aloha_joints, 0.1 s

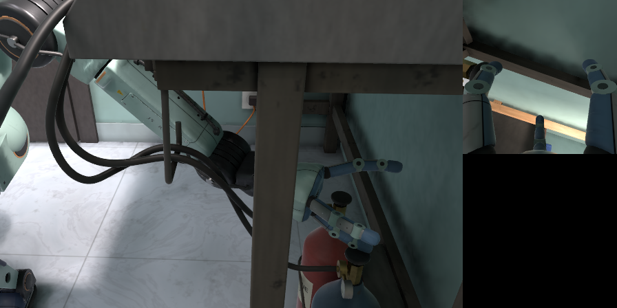R joints -74 103 29 13 -41 -11, 178 841 469, 40 91 -12, 24 3 97, 142, tips 0 -75 148, 71 41 147, -71 41 147. Torso joints 10. Camera 690 651 884, -85 -4 -52, -4 100 0
[-1.293, 1.798, 0.505, 0.228, -0.721, -0.187, 1.00, 0.000, -0.075, 0.148, 0.071, 0.041, 0.147, -0.071, 0.041, 0.147, 0.010]

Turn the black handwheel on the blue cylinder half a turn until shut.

[-1.282, 1.870, 0.411, 0.260, -0.710, -0.251, 1.00, 0.000, -0.113, 0.127, 0.071, 0.041, 0.147, -0.071, 0.041, 0.147, 0.009]
